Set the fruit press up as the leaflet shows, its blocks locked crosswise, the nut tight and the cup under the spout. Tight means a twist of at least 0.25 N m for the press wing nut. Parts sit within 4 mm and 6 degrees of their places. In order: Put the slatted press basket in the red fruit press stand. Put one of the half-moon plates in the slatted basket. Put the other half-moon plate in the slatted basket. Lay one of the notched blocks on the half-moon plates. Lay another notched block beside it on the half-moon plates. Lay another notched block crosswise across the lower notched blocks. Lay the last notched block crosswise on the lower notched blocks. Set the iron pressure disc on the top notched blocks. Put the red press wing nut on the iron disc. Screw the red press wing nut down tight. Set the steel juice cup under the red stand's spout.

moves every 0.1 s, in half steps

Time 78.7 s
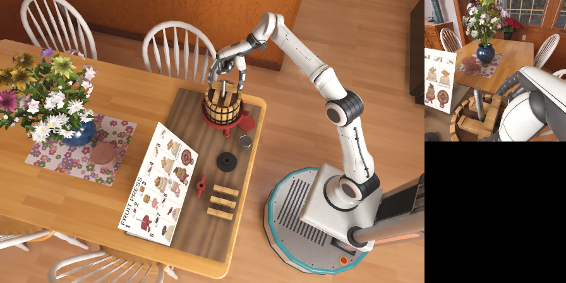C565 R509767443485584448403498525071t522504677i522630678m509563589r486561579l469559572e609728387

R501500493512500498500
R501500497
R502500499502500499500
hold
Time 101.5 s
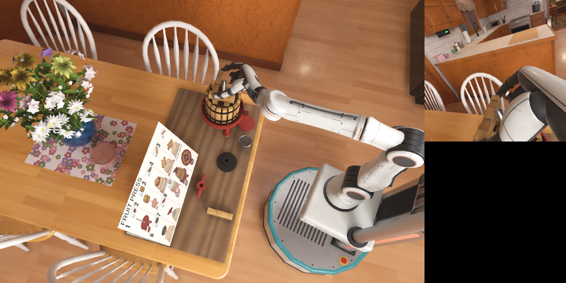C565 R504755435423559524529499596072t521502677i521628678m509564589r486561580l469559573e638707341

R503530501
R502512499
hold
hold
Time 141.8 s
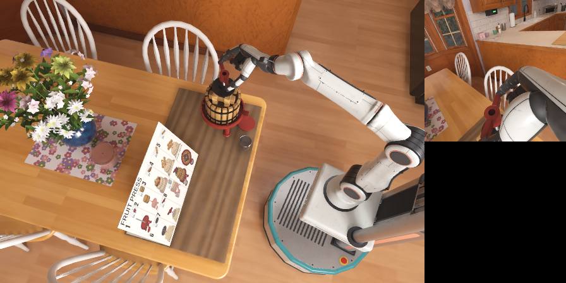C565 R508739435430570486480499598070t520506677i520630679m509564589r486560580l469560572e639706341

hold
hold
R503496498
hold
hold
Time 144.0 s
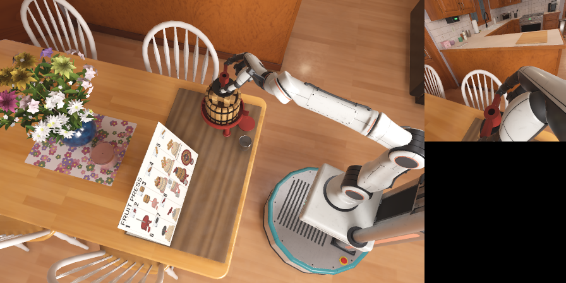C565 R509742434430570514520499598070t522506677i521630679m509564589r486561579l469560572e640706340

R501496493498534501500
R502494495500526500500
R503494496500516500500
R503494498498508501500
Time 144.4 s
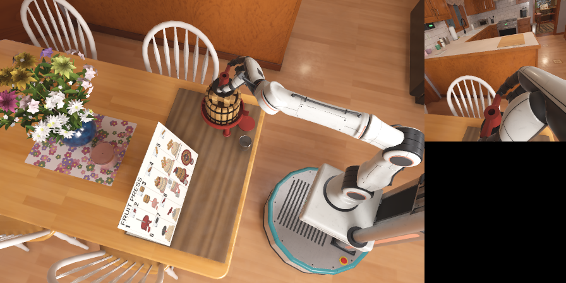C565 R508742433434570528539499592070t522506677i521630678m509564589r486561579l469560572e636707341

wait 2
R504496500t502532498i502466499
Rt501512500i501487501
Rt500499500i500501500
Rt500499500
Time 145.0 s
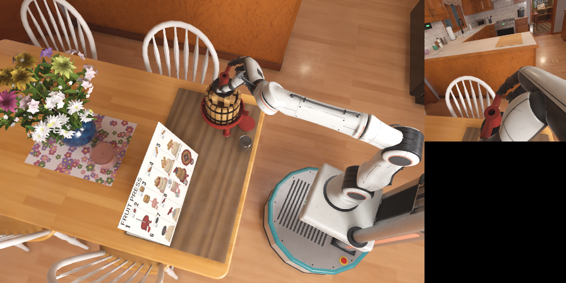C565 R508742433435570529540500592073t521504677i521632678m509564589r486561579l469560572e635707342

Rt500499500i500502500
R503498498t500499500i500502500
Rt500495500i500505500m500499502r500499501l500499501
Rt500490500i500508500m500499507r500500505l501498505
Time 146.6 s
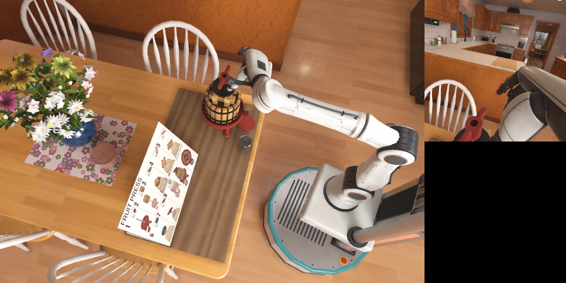C565 R518736437464585539529470591085t522493677i522639678m509562605r486557594l470555584e632707343

R500492516507498484500
R500494509505500493500
hold
hold
hold
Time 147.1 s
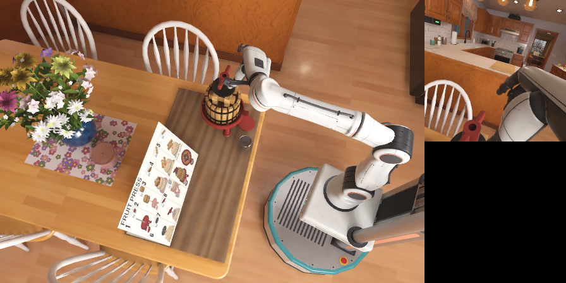C565 R517735439469585542527466590085t522493677i522639678m509562605r486557594l469555585e629708344

hold
hold
R503498501
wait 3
R463502500
R428504506
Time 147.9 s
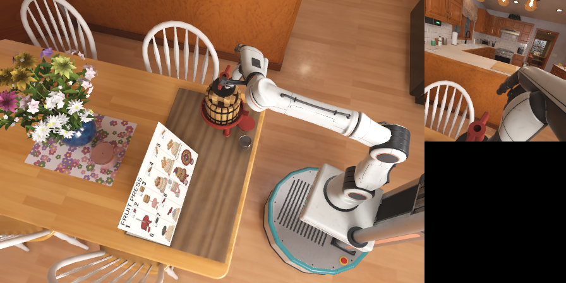C565 R512735439468585542527466590085t521493677i522639678m509562605r486557594l469555585e626708345

R419508536
R440504570
R484502591
R530500591t501501500
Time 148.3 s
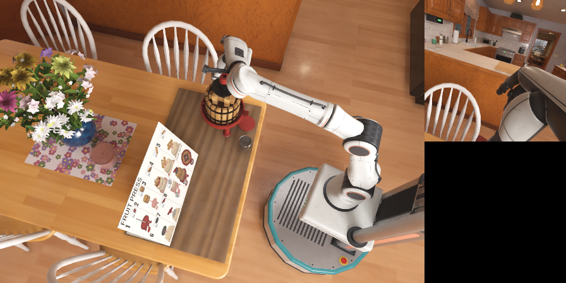C565 R503737454470586541527467590087t521492676i522639678m509562605r486557594l469555585e611713353

R575496561
R597496522t500503501
R592496472t498504501
R568500433
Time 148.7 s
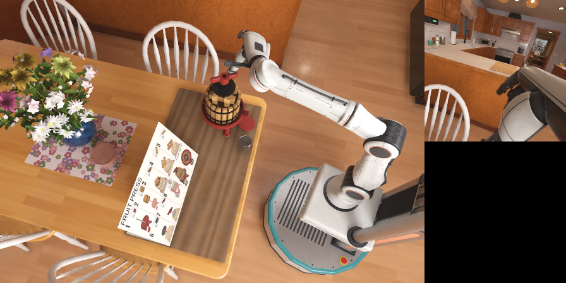C565 R519737457468585541527467590083t523496677i522639678m509562605r486557594l469555585e624709349

R522500408
R476502408t498498499
R434504438t499496499
R409502477
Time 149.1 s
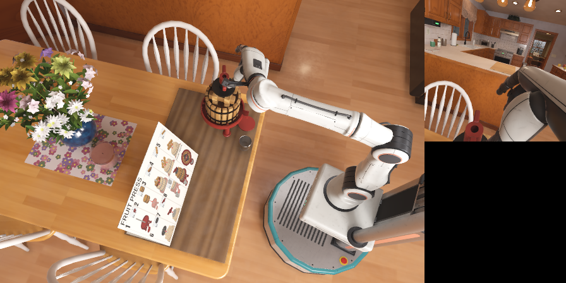C565 R516737440468584543527465590083t520496677i522639678m509562605r486557594l469555585e628708344

R412504526t501496499
R433504565
R482502590t502499500
R527498590
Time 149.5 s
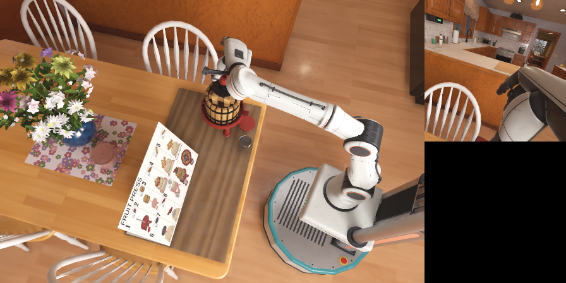C565 R503738453470586541527466590089t521490676i522639678m509562605r486557594l469555585e611713352

R570496564
R595496527t501504501
R594496475
R571498435t498503501
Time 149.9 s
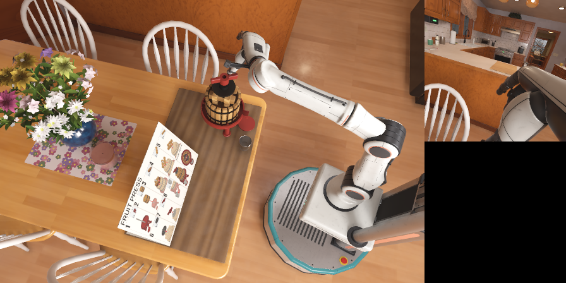C565 R521738455468585542527466590084t524495677i522639678m509562605r486557594l469555585e624709349

R526500410t497501500
R480502410
R435504433t498497499
R411504472
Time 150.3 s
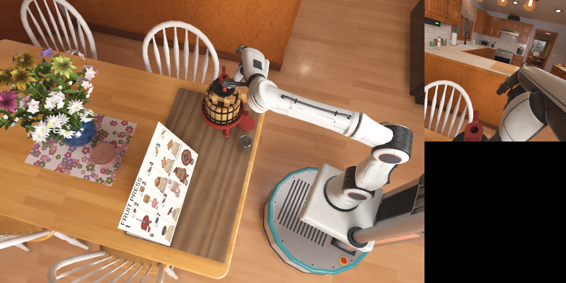C565 R514738439468585543527465590083t519496677i522639678m509562605r486557594l469555585e628708344

R411504522t501496499
R431502561
R478502588t503498500
R524500592
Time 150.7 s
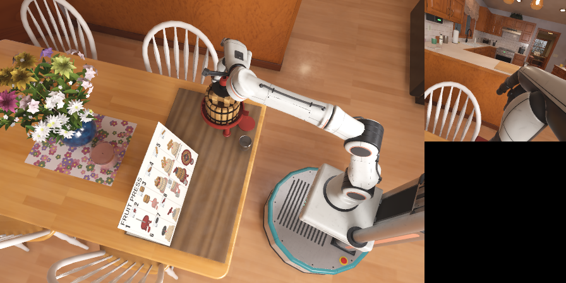C565 R503739453470586541527466590088t521490676i522639678m509562605r486557594l469555585e611713352

R567496568t502502501
R594496530t501504501
R594496480t499505501
R573500439t497503501
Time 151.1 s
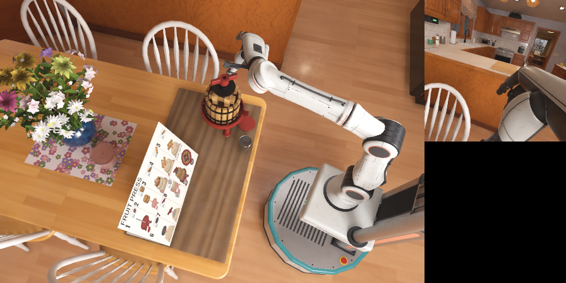C565 R520739456468585541527466590084t524495677i522639678m509562605r486557594l469555585e624709349

R530500410t497501500
R485502408
R440502433t499498499
R412504469t499497499
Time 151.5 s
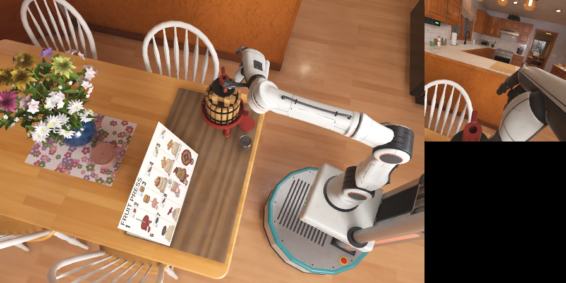C565 R517739440468584543527465590082t520497677i522639678m509562605r486557594l469555585e629708344

R409504518t501496499
R427502559
R472502586t502498500
R518500593t502500500
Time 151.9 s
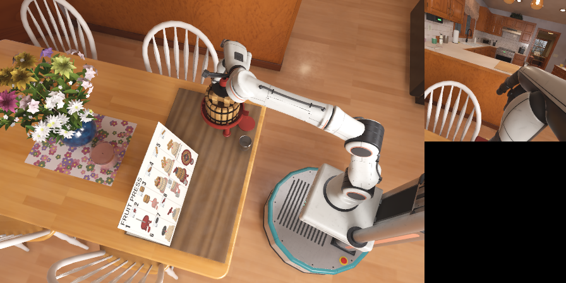C565 R503741453470586541527466590088t521491676i522639678m509562605r486557594l469555585e612713352

R564496570
R592496534t501503501
R596496483t499504501
R579500445
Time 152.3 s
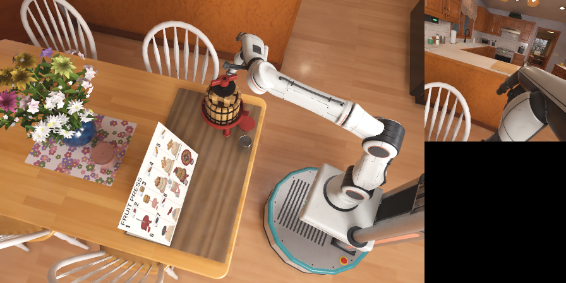C565 R520740456468585541527466590084t524495677i522639678m509562605r486557594l469555585e624709349

R541500422t497501500
R507500425
R494502453t498498500
R497500483
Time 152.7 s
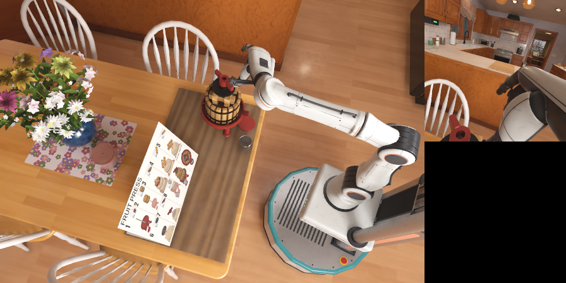C565 R523741444468585543527465590084t520495677i522639678m509562605r486557594l469555585e633707343

R502500499
Rt500498499
R502496499
R503484501t501499499
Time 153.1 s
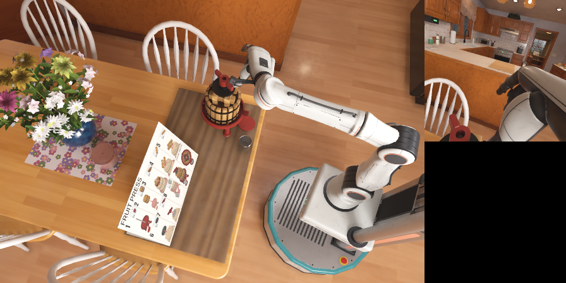C565 R523740444468585542527466590084t520494676i522639678m509562605r486557594l469555585e632707343

R505468504
R505448509497494502500t502499500
R504438511494486506500
R499440507490480510500
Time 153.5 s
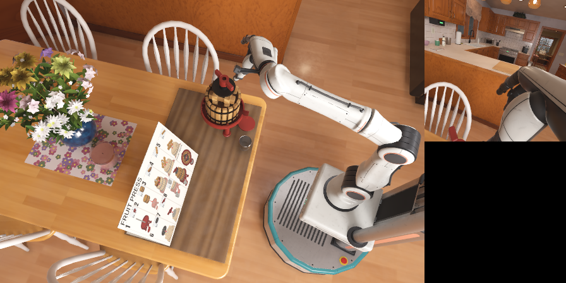C565 R522729445464586536522470593086t522493676i522639678m509562605r486557594l469555585e633707343

R492450502487474514500
R486464499488470516500t500501500
R484476495489468517500
R482486492487470518500
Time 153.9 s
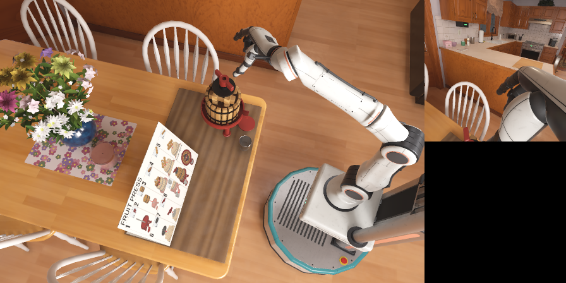C565 R518723444448584518503481598085t522494676i522639678m509562605r486557594l469555585e636707343

R483494491487470518500
R484502493488470516500
R487508493486470517500
R489514492486470517500
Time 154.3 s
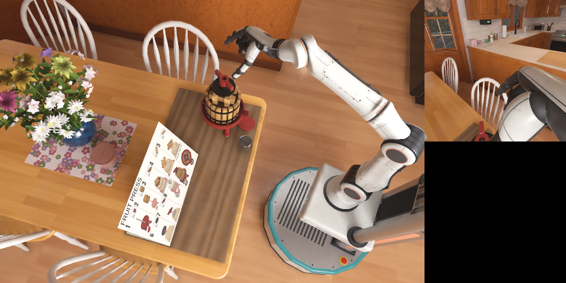C565 R513724441437578497483490598085t522494676i522639678m509562605r486557594l469555585e637707343

R490518494487470518500
R492524493486470517500
R494532494486470517500
R495540496486470517500
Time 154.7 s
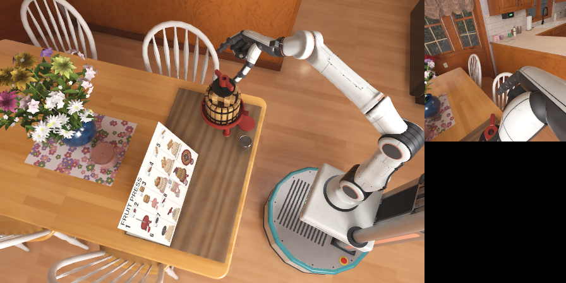C565 R511729438432569475462496592085t522494676i522639678m509562605r486557594l469555585e636707346

R495548496486470517500
R495556496486472517500
R495560496487476514500
R496554497491484509500
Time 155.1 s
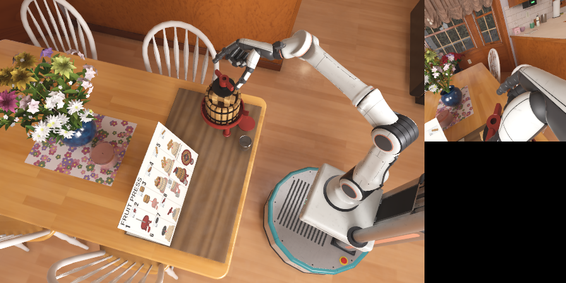C565 R510740437432559456445499584085t522494676i522639678m509562605r486557594l469555585e632708352

R495546496494492506500
R497536495
R497530495
R498518497
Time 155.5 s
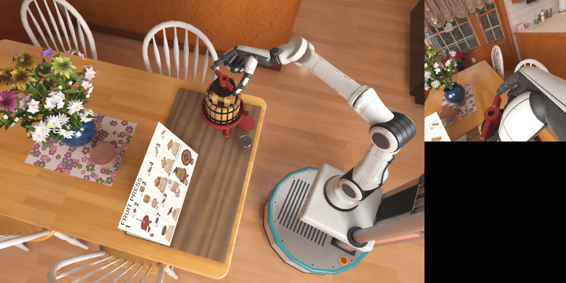C565 R509747436432557454443499582085t522494676i522639678m509562605r486557594l469555585e631708354

R501506497500500500500
R502498499
hold
Rt500504500i500498499
Rt500510500i500493499
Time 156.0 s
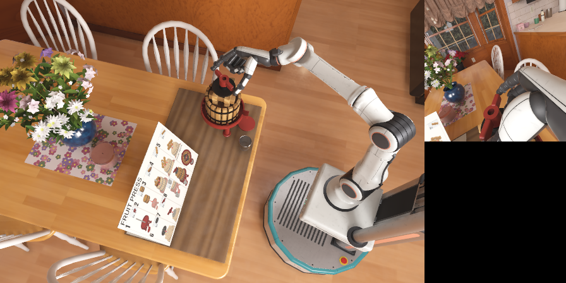C565 R508748436432557454443499582081t522497676i522637678m509562605r486557594l469555585e631708354

Rt500513500i500489500
Rt500513500i500486500
Rt500509501i500491501m500500499r500500499l501500499
Rt500524501i501477501m500500496r500500496l501501496
Rt501539498i502462499m500500495
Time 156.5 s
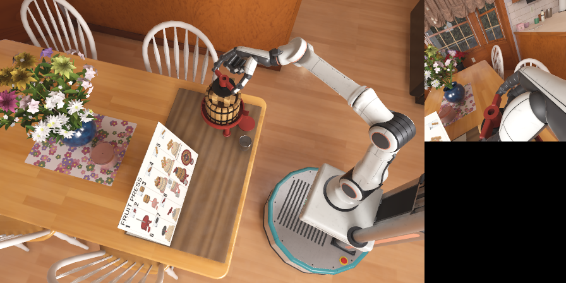C565 R508748436432557454443499582070t522504677i521630678m509562604r486557592l470556583e631708354

Rt502542497i503459498m500500495r500500496l501501496
Rt502544496i503457497m500500495r500500496l501501496
R503498498500506500500m500500496r500500496
R503498496500512500500m500500496r500501496l500501497
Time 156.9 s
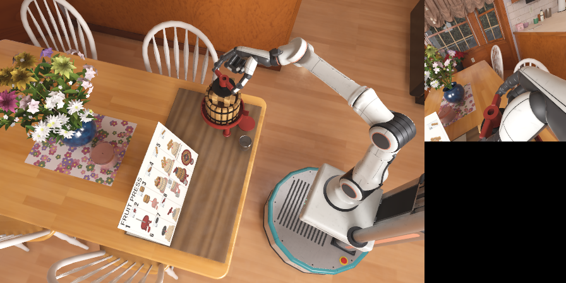C565 R508748436432557454444499583069t522504677i522628678m509562598r486557587l470557579e632708353

R504498495500518500500m500500496r500501496l500501497
R503498494500526500500m500500496r500501496l500501497
R503500494500532500500m500500496r499501496l500501497
R505500493500534500500m500501497l500501497
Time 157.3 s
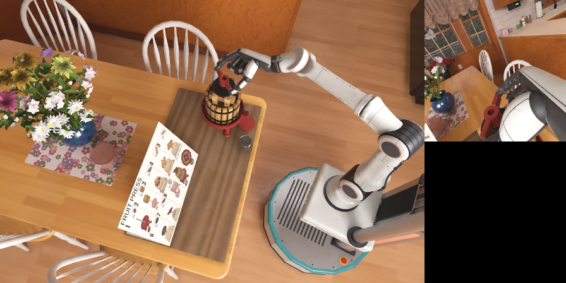C565 R509748435424557468461500592069t521504677i522629678m509562592r486558582l470558574e636707346

R503500494502532499500m500501497r499502498
R503500494501530497500
R503500494501528497500
R503500496500522500500m500501500r500502499
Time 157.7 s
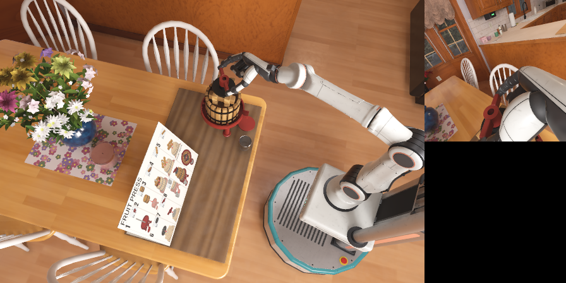C565 R509748435419558486483499598070t522505677i522629678m509563589r486560580l469559572e642706339

R503500496500520500500
R503500496500520500500
R503500496499518498500
R501498497499516498500
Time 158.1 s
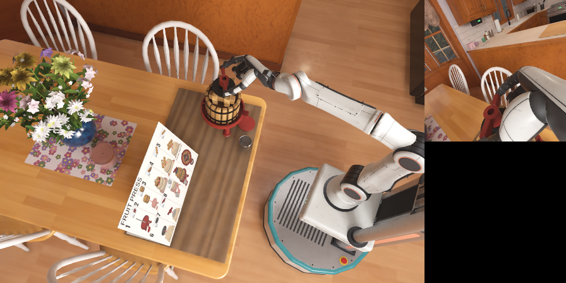C565 R509748435418557496495499600070t522505677i522629678m509564589r486561579l469559572e644706337

R501500497500518500500
R503500496500518500500
R503500496500522500500
R503500496500526500500
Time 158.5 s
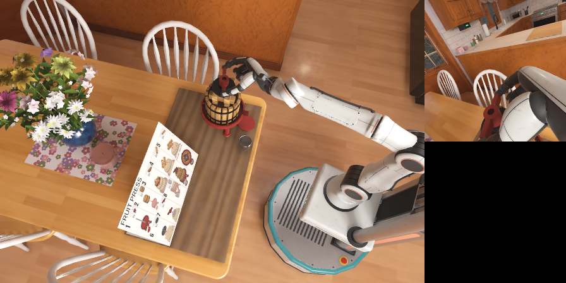C565 R509748434419558508510500600070t522505677i522629678m509564589r486561579l469559572e645706336

R501498497500528500500
R501498497500530500500
R501498497500528500500t504543496
R501498497502522499500
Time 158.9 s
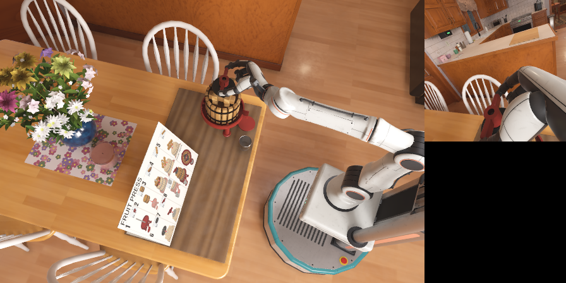C565 R508748434421558522527500596070t520505677i523629678m509564589r486561579l469559572e643706338

R502498499502516499500
R503498501503512501500
hold
Rt507544496i501458496
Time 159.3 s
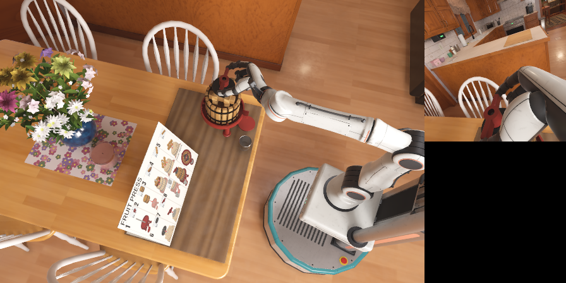C565 R508748434422557527533500594070t519505677i523629679m509564589r486561579l469559572e642706338

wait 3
R504498503
R506498503
Rt508544496
hold
hold
Rt505529499i500473499
Rt501507500i500494500
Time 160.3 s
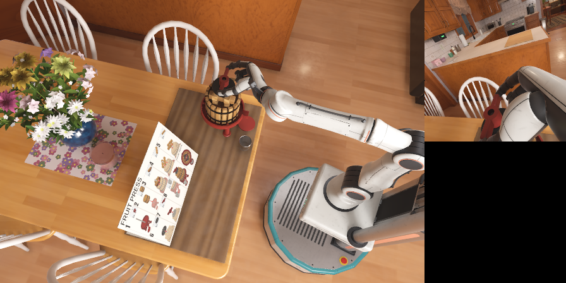C565 R509748434422557527533500595071t520504677i522628678m509564589r486561579l469559572e642706338

Rt500499500i500501500
Rt500499500i500502500
Ri500503500
Rt500500501i500503500
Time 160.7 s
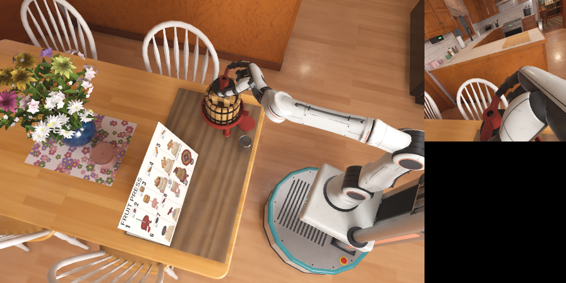C565 R509748434423557530535499593076t520499676i522631678m509564589r486561579l469559572e642706339

Rt501495501i500507500m500499504r500499502l500499502
Rt502493500i500507500m500498509r500495505l501496504
Rm500498511r500497508l501497507
Rt501499500m500500509r500499505l501499504
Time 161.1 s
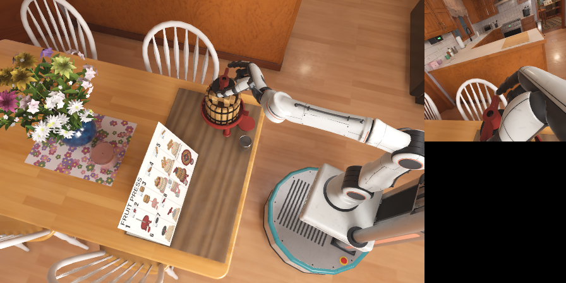C565 R509748434424557530536499593085t521493676i522638678m509562598r486557585l469556576e642706339

R502494499i499501500m500500506r500500504l501500503
R506484499t500501500m500500504r500500503l500500502
R511474496l500500502
R514470497r500500503l500500502
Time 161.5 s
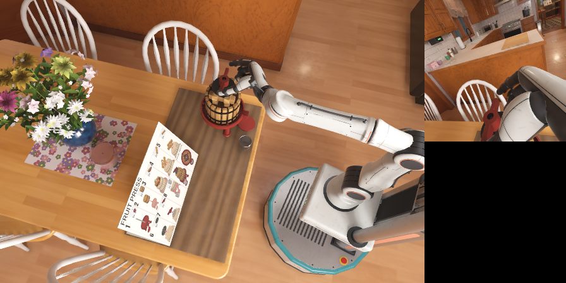C565 R510745434424557530536499593085t522494677i521639678m509562605r486557590l469556580e643706338

R511472496m500500501r500500503l501500502
R508484498r500500503l501500502
Rr500500503l501500503
hold
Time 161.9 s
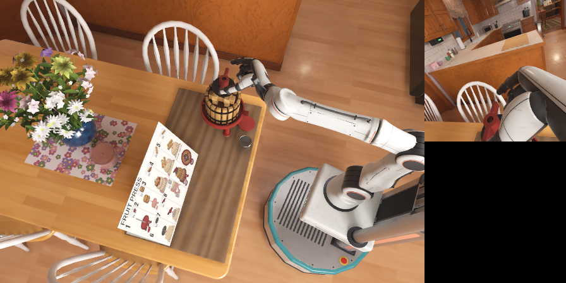C565 R512742434424557530536499593085t522494676i521639678m509562605r486557593l470556583e644706337

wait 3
R499498498
hold
hold
R502500499
hold
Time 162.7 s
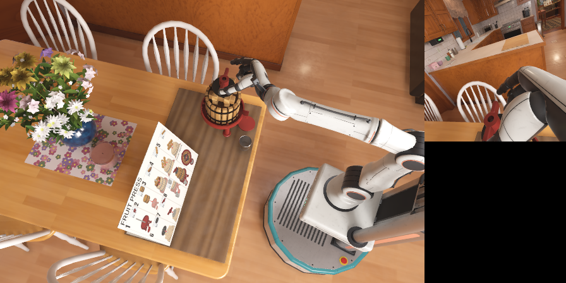C565 R511742433424557530536499593085t522494676i521639678m509562605r486557594l470556584e644706338

Rt500502500
R507490496t500508500i500494500
R515480489t500513500i500489500
R528480473498502497500t499512500i500490499
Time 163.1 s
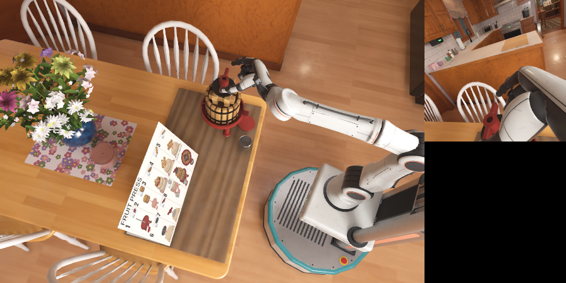C565 R513740432424557530536499593070t522504677i521630678m509562605r486557594l470556584e646707337

R543490453496504493500t499512500i500490499
R548514439494506490500t500512500i500489500
R548540434493508488500t501500500i500498500
R540564436493508488500t501510500i501487500m500500498r500500498l500500499
